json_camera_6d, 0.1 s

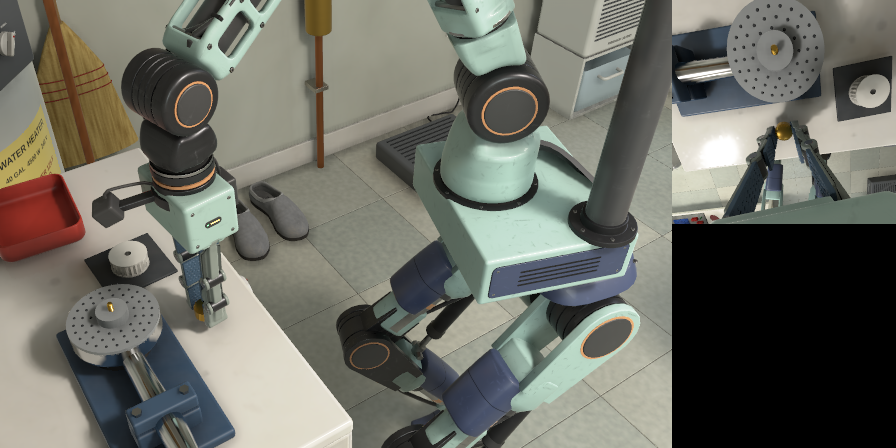R -153 89 877, 0 75 66, -64 -50 58, 26. Base. Camera 678, 0 -75 -66
{"arm": {"position": [-0.153, 0.089, 0.877], "rotation": [-0.768, 0.422, -0.482, -0.641, -0.505, 0.579], "gripper": 0.026}, "base": [0.000, 0.000, 0.000]}

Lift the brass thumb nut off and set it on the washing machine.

{"arm": {"position": [-0.153, 0.096, 0.884], "rotation": [-0.768, 0.423, -0.481, -0.640, -0.504, 0.579], "gripper": 0.000}, "base": [0.000, 0.000, 0.000]}
